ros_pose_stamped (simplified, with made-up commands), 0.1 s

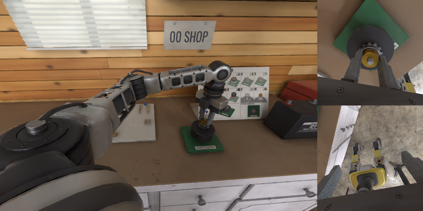R 325 -103 433, 0 0 -100, 0 -100 0, 110. L 504 244 124, 0 0 -100, -13 -99 0, 28. Base. Head 50 33. Camera 97 68 453, 54 64 -54, 77 -64 0
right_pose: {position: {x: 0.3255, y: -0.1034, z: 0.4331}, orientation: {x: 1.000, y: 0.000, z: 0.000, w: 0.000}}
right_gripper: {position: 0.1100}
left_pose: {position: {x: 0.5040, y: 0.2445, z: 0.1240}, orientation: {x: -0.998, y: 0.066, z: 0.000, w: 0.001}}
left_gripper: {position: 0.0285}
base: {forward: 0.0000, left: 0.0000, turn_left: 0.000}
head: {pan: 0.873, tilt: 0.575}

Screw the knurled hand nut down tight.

right_pose: {position: {x: 0.3255, y: -0.1035, z: 0.4331}, orientation: {x: 1.000, y: 0.000, z: 0.000, w: 0.000}}
left_pose: {position: {x: 0.5041, y: 0.2438, z: 0.1240}, orientation: {x: -0.950, y: 0.314, z: 0.000, w: 0.001}}
left_gripper: {position: 0.0000}
base: {forward: -0.0003, left: -0.0001, turn_left: 0.000}
